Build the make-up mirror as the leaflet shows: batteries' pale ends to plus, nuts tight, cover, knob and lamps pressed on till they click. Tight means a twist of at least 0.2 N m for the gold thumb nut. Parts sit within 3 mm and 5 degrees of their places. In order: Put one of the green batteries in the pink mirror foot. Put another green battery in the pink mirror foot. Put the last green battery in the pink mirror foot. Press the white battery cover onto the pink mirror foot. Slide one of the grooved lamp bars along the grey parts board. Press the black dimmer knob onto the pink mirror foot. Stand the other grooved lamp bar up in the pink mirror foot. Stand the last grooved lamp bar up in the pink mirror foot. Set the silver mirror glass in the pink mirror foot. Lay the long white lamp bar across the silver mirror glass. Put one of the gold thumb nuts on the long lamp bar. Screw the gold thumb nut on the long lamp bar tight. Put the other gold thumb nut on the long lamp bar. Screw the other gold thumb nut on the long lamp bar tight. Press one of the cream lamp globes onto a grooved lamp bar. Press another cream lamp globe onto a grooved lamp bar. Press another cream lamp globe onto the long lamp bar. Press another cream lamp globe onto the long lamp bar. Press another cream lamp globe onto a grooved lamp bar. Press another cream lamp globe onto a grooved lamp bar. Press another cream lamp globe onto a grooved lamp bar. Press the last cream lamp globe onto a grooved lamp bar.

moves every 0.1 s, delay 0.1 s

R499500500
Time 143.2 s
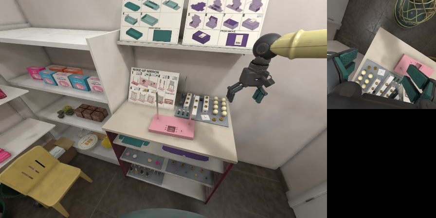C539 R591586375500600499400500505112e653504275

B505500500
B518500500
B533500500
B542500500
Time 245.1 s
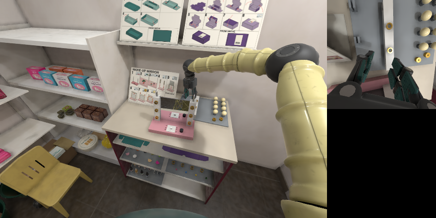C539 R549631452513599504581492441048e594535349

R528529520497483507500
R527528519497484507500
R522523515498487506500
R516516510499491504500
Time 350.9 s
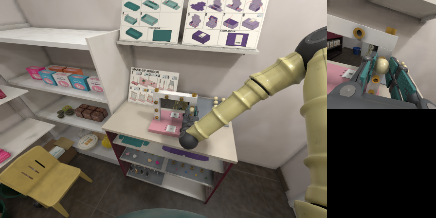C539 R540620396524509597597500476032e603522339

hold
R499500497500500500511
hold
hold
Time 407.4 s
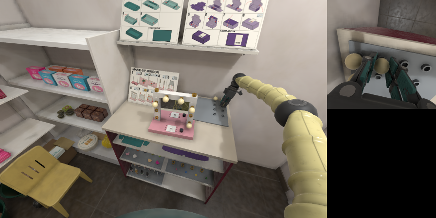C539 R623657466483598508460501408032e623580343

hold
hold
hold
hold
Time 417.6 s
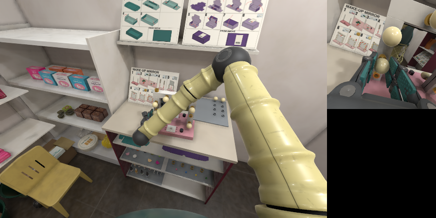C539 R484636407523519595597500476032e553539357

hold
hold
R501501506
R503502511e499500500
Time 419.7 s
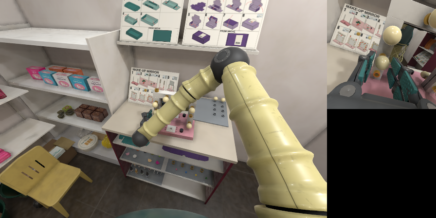C539 R483637404523519595597499476043e552539356

R502481474493495490500
R506474478491493488500e509459484
R509472482490492487500e513453480
R510470486490491486500
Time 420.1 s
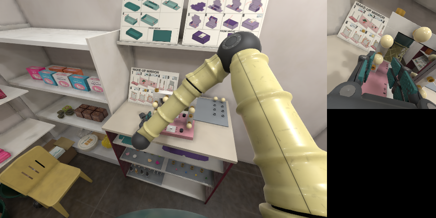C539 R485628394518526595598483486043e554528353

R512468490490491486500
R515467494489491486500
R517466498489491487500
R519466502490490487500
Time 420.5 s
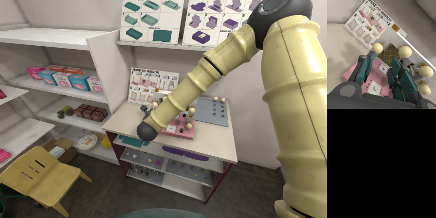C539 R490617390512536593593464501043e564508342

R521466506490490487500
R522467510490490487500
R524469513490490487500
R526471517491490487500
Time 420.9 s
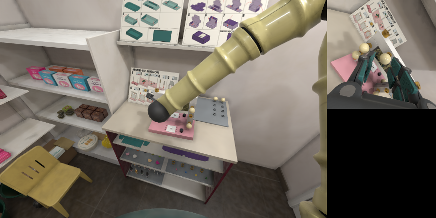C539 R500600393506549587581447524043e579491326

R527474520491489487500
R528479523491489487500
R530483525491489487500
R531487527491489486500
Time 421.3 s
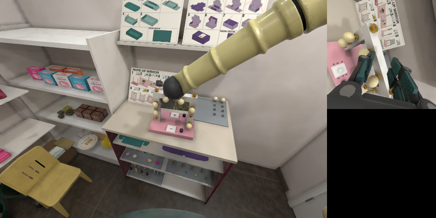C539 R512590403503559581564437544043e590481312

R531491529491489486500
R531496530492489487500
R532501531492489487500
R534506531492488487500
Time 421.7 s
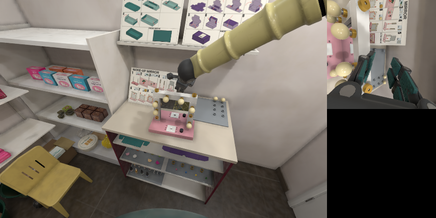C539 R526587415502568573542433562043e593477305

R533509531492488487500
R533513530493488486500
R533517530493488486500
R534521530493488487500
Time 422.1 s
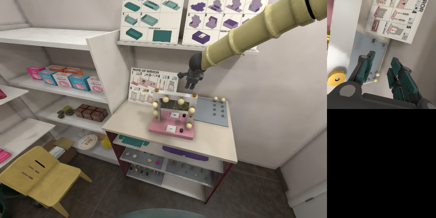C539 R540592429504576565516435575043e593479309

R534523529493488487500
R534525528493488487500
R534526528493487487500
R534528527494487487500
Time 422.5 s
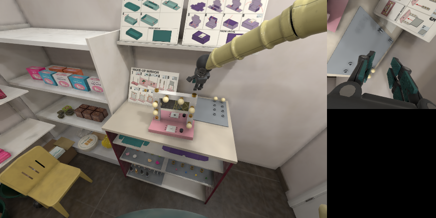C539 R555602442507582557490443582043e599491318

R534530527494487487500
R534530526494487487500
R534531525494487487500
R535532525495487487500
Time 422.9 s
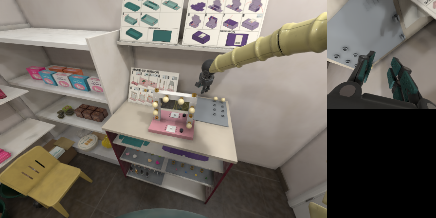C539 R570615454513585551463456582043e605506328

R535532525495487487500
R535532524495487487500
R535532523496487487500
R536531522497487486500
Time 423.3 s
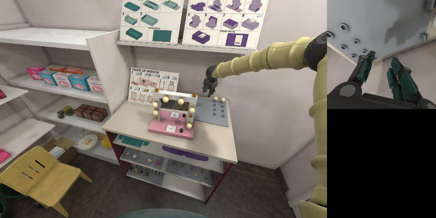C539 R586630465519586547441472576043e608521337

R536530522497487486500
R536530522497487486500
R534529521497488486500
R527523516498490488500
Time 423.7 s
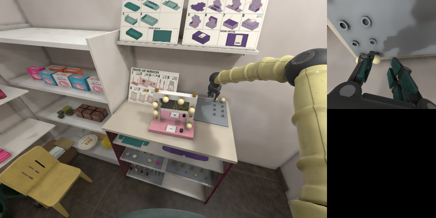C539 R602644475527584546423490563043e608537344

R519515512499493491500
R509506506500496495500
hold
hold
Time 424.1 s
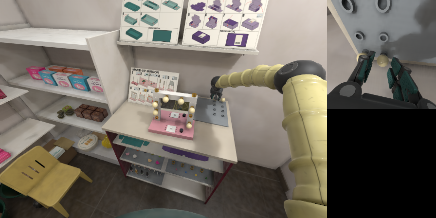C539 R609650479532582547417500556043e606546347

hold
hold
R499499501
hold
hold
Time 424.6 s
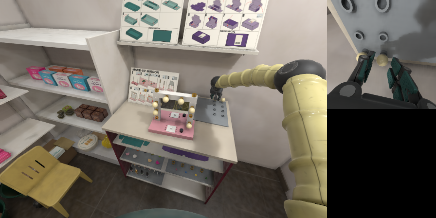C539 R609650479532582547417500556043e606546347

hold
R501504503
R502509507
R504513509
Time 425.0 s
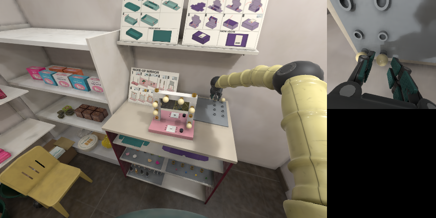C539 R609651480532582547417500556043e606547348

R505515509501499500500
R505513508
R504511506
hold
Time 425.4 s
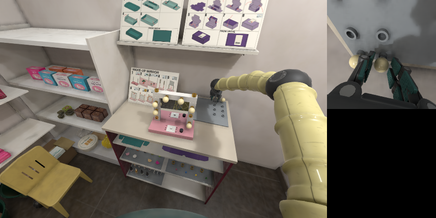C539 R612657484531582548417499555043e605554350

R500502501500500500500
hold
R499499499500500500460
R499499499500500500460
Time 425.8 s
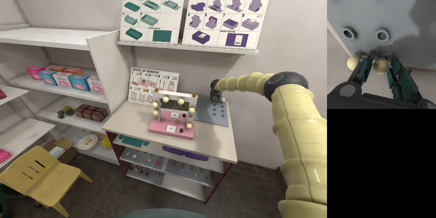C539 R612658485531582548417499555043e604556351

R500499500500500500460
R500499500500500500467
hold
hold
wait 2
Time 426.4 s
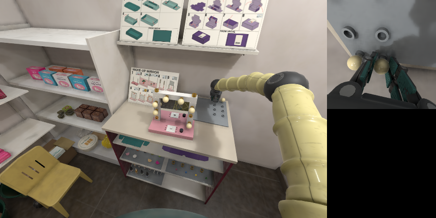C539 R612658485531582548417499555032e604556351

R499488500
R498476498500501501500e501482495
R494472489502505505500
R490476480504509509500
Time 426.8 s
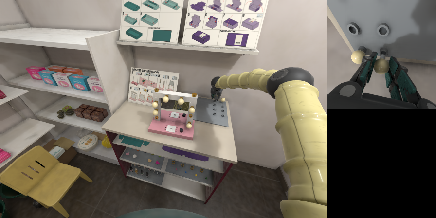C539 R611651484531582548418498557032e605552350

R489480474505511511500
R488483472505512513500
R487484470505513514500
R487485469504513513500
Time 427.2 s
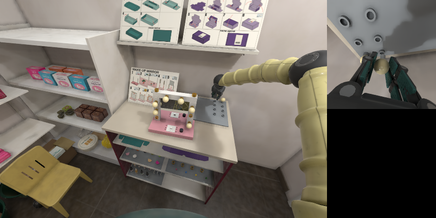C539 R607643473525583550431479569032e611537342

R486486468504513513500
R486488466505513513500e511470479
R486489465505512514500e510470478
R485489463504512514500e509472478
